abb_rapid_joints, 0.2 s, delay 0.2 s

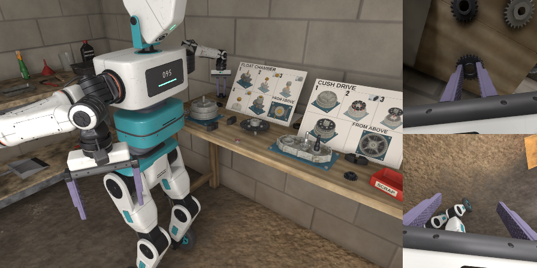R joints 116 98 -103 128 -85 103 -111, 291 -419 993, 0 0 -100, -63 -78 0, 128. L joints 88 126 -110 52 -76 74 -141, -70 790 861, 0 0 -100, -90 -43 0, 29. Torso joints 374. Base. Camera 770 -714 1460, -50 73 -47, 84 54 -3
T_ROB_R: MoveAbsJ [115.9,98.4,-102.5,127.6,-84.6,102.5,-111.1], vmax, fine, tool0;
T_ROB_R: g_MoveTo 128.0;
T_ROB_L: MoveAbsJ [88.1,126.4,-109.6,52.0,-75.7,74.1,-141.3], vmax, fine, tool0;
T_ROB_L: g_MoveTo 29.1;
Set_torso [374.1];
Set_base [0.0,0.0,0.0];

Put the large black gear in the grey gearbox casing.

T_ROB_R: MoveAbsJ [115.9,98.5,-102.6,127.5,-84.7,102.4,-111.2], vmax, fine, tool0;
T_ROB_L: MoveAbsJ [76.1,134.6,-93.3,68.8,-76.1,81.4,-135.8], vmax, fine, tool0;
T_ROB_L: g_MoveTo 0.3;
